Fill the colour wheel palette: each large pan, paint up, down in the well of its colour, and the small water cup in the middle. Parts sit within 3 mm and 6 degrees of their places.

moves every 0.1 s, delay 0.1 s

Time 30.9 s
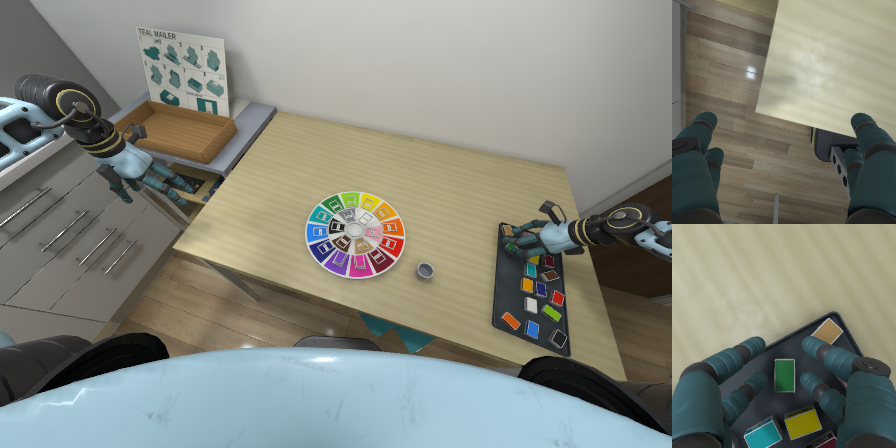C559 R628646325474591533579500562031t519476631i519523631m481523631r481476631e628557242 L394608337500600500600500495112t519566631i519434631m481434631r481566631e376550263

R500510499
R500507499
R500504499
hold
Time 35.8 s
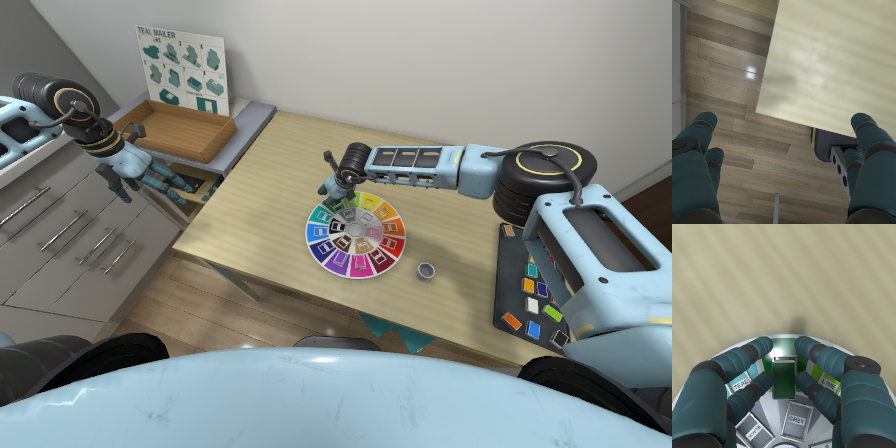C559 R498641364476591535583500556018t519483631i519517631m481517631r481483631e570563303 L394608336500600500600500495112t519566631i519434631m481434631r481566631e376550262

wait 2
Rm500493498
Rr500507498
R502499499
R503499499
hold
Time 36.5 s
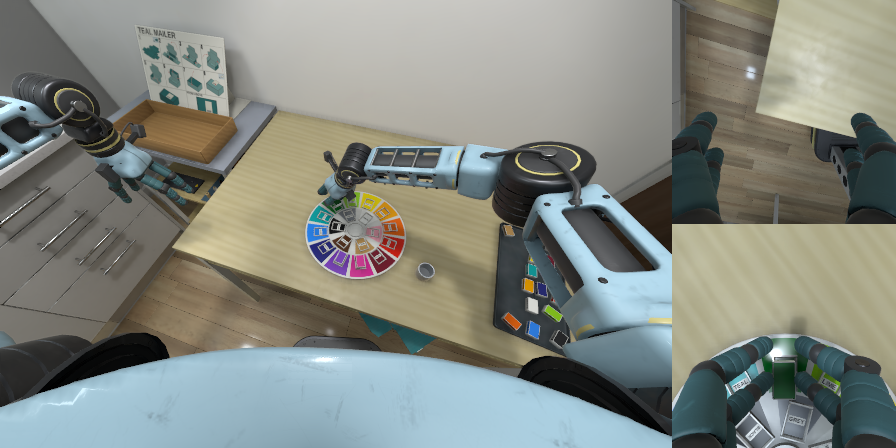C559 R498642364476591535583500556018t519483631i519517631m481517631r481483631e570563303 L394608336500600500600500495112t519566631i519434631m481434631r481566631e376550262

hold
hold
R501504499
R500509499
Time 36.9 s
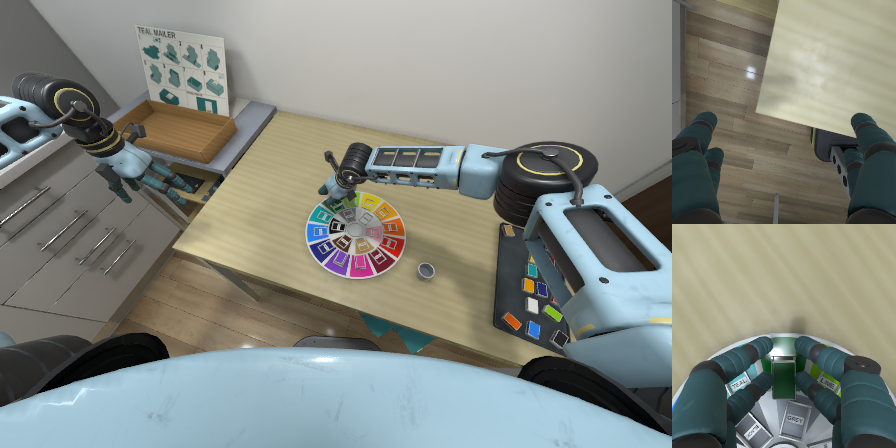C559 R498642364476591535583500556018t519483631i519517631m481517631r481483631e570563303 L394608336500600500600500495112t519566631i519434631m481434631r481566631e376550262

R500513498
R500512498
R501509498
R501506499
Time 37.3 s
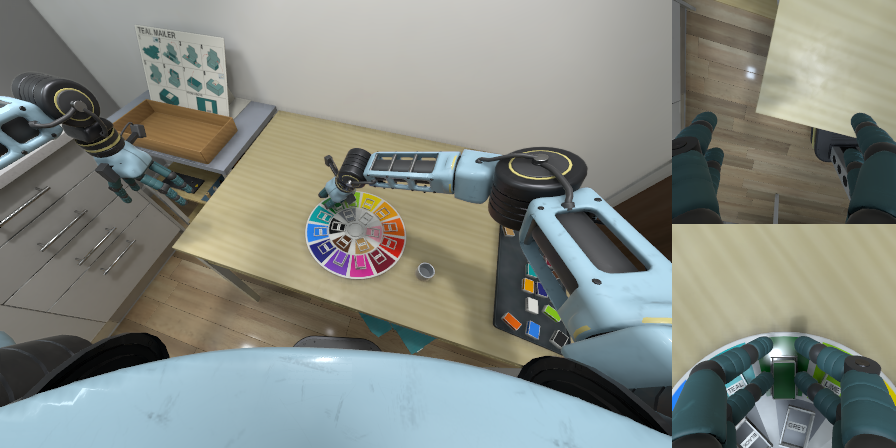C559 R498645364476591535583500556018t519483631i519517631m481517631r481483631e569565303 L394608336500600500600500495112t519566631i519434631m481434631r481566631e376550262

Rm500492498r500508498
hold
R501500499500501500500
hold
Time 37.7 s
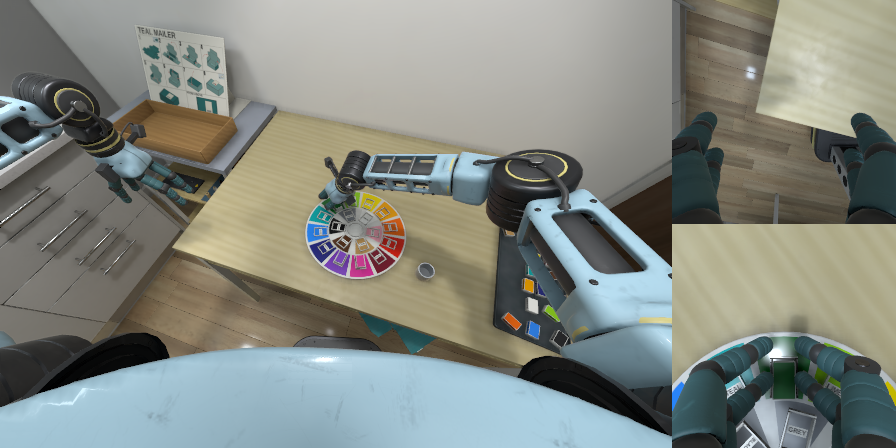C559 R498647364476591535583500556018t519483631i519517631m481517631r481483631e569566303 L394608336500600500600500495112t519566631i519434631m481434631r481566631e376550262

hold
hold
Rt500495500i500506500m500498498r500502498
Rt500494500m500499498r500501498
Rm500500498r500500498
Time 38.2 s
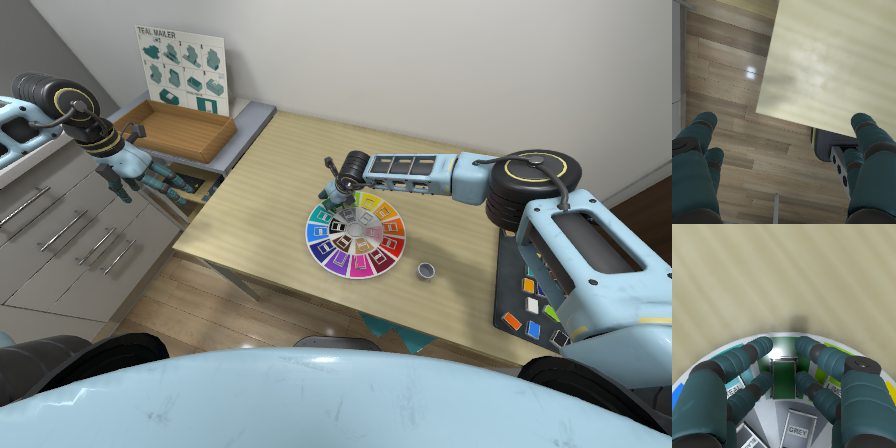C559 R498647364476591535583500556018t519483631i519517631m481517631r481483631e568566303 L394608336500600500600500495112t519566631i519434631m481434631r481566631e376550262

Rm500501499r500499499
Rm500502500r500499500
Rm500502500r500498500
Rm500503501r500497501
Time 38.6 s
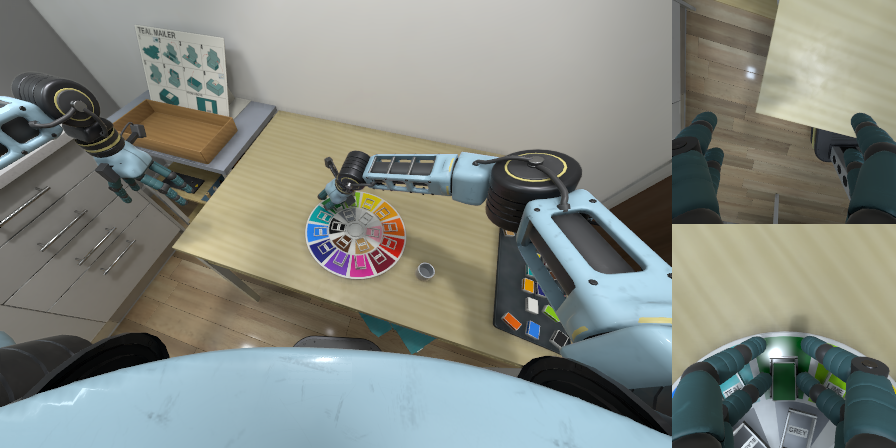C559 R498647364476591535583500556029t519477631i519523631m481519630r481481630e568566303 L394608336500600500600500495112t519566631i519434631m481434631r481566631e376550262

Rm500503501r500497501
Rr500497501
hold
R501498499
R501492498
R502484497
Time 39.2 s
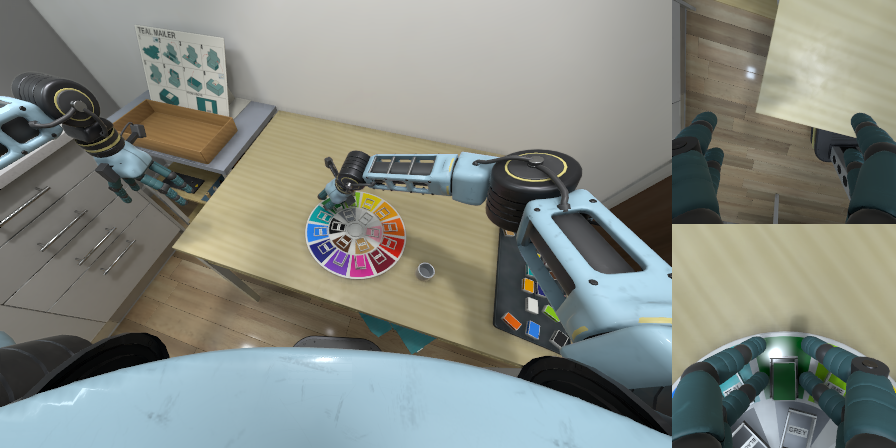C559 R498647364476591535583500556030t519477631i519523631m481522631r481477631e568566303 L394608336500600500600500495112t519566631i519434631m481434631r481566631e376550262

R510476491
R520473484
R534477473500499500500
R543483465e550479486
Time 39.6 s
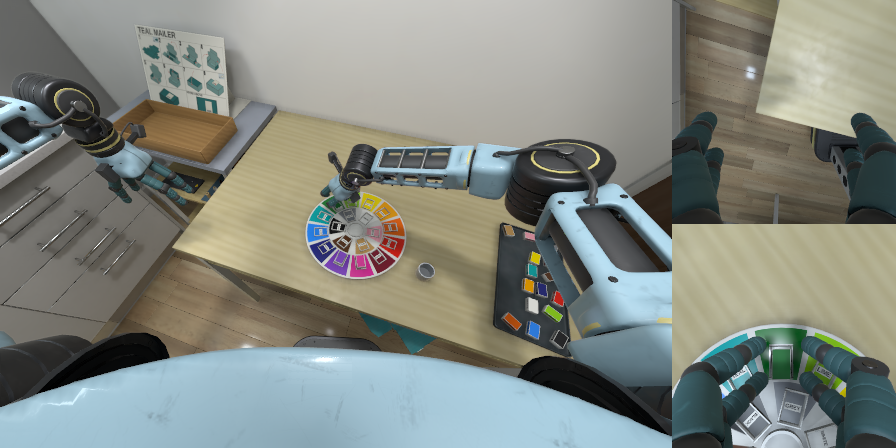C559 R502639361476591535583500556030t519477631i519523631m481522631r481477631e574562303 L395608336500600500600500495112t519566631i519434631m481434631r481566631e376550262

R549489460 Le500500502
R551493458499499500500
R552496457
R552497458499499500500
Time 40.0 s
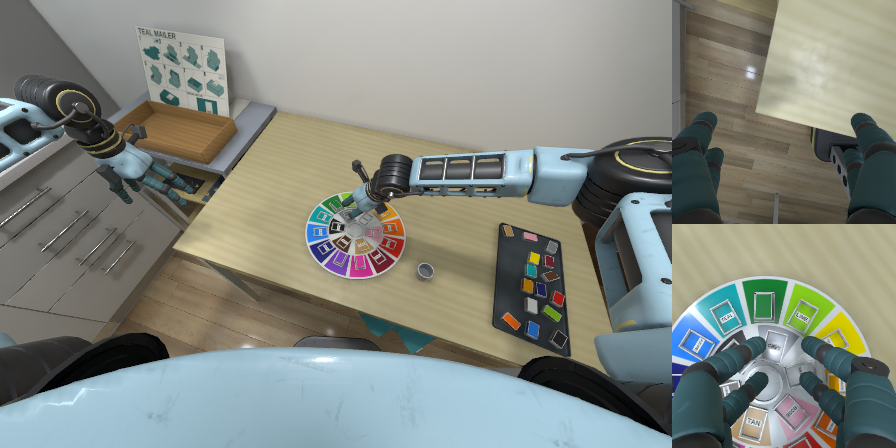C559 R516636350476590536582500557030t519477631i519523631m481522631r481477631e591556297 L394608337500600499600500495112t519566631i519434631m481434631r481566631e376551262

R552498457
R552499457
R552499457499499500500e543496452
R552500458e541496446
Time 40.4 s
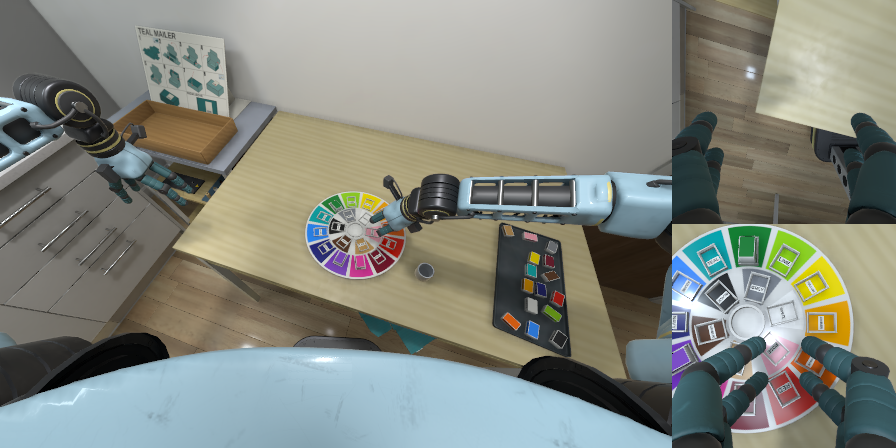C559 R533635336475590535582500557030t519477631i519523631m481522631r481477631e609555284 L394608337500600500600500495112t519566631i519434631m481434631r481566631e376551262

R552500458
R552500457499499499500
R552500457
R552500457
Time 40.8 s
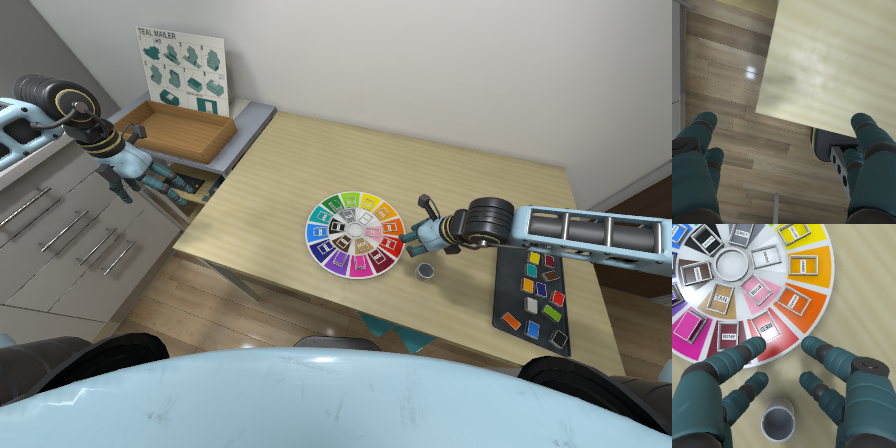C559 R553635320475590535581500558030t519477631i519523631m481522631r481477631e622554263 L394608337500600500600500495112t519566631i519434631m481434631r481566631e376551262

R552501458500499500500
R551501458
R551502457
R552502457499499499500
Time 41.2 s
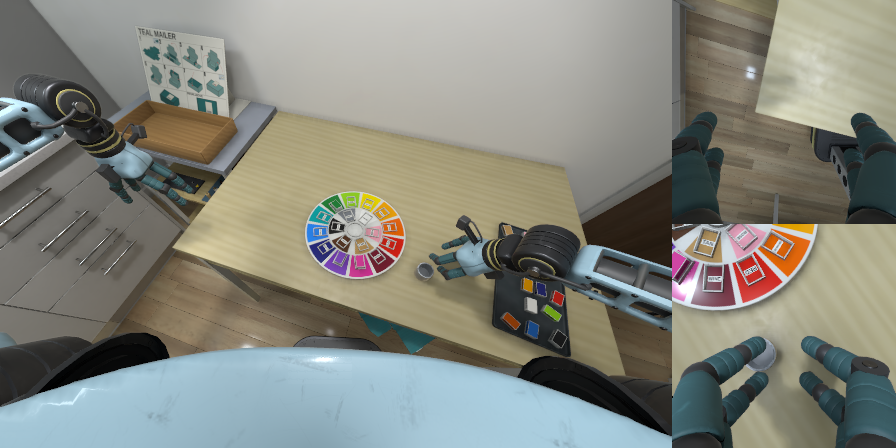C559 R570635306475590535581500559030t519477631i519523631m481522631r481477631e628558234 L394608337500600500600500495112t519566631i519434631m481434631r481566631e376551263

R552503457
R553504458499499499500
R552505458
R552506458500499500500
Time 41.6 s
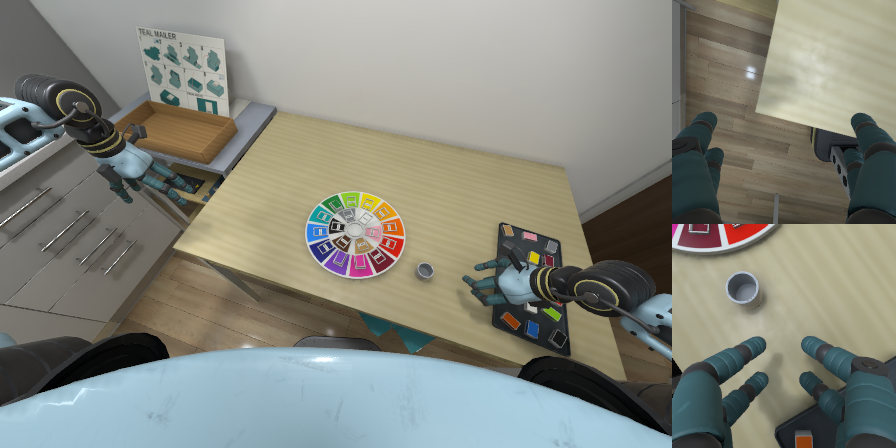C558 R585636294475590534580500560030t519477631i519523631m481522631r481477631e622557208 L394608337500600500600500495112t519566631i519434631m481434631r481566631e376551263

R548510461e477491466
R541514467500499500500e483496476
R528517477e490502488
R517518486e498503498
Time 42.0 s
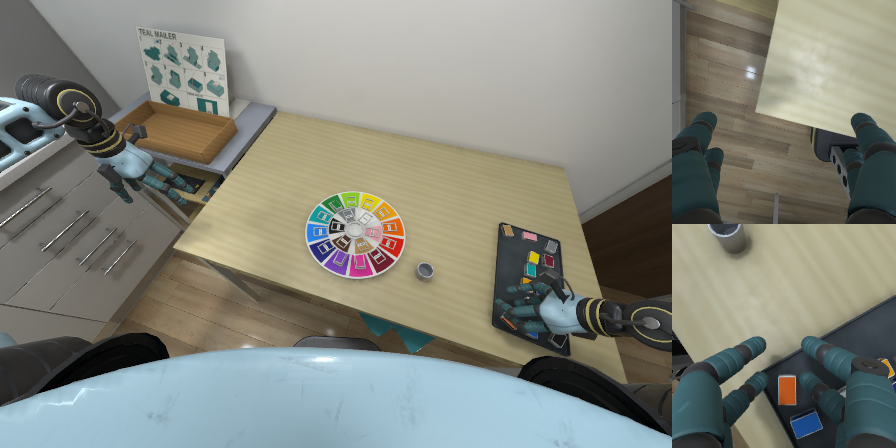C558 R602639281474590534580500560030t519477631i519523631m481522631r481477631e614554195 L394608337500600500600500495112t519566631i519434631m481434631r481566631e376551263

R508512493e500503501
hold
hold
hold
